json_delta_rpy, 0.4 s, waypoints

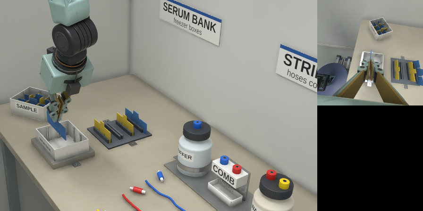R 513 189 962, 1 47 -88, 100 0 1, 1. Camera 14 -1009 1667, 52 71 -46, 82 -57 4

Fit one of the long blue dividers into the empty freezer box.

{"arm": {"position": {"x": -0.5, "y": 0.9, "z": -20.5}, "rotation": {"roll": 0.0, "pitch": 0.7, "yaw": 0.4}}}
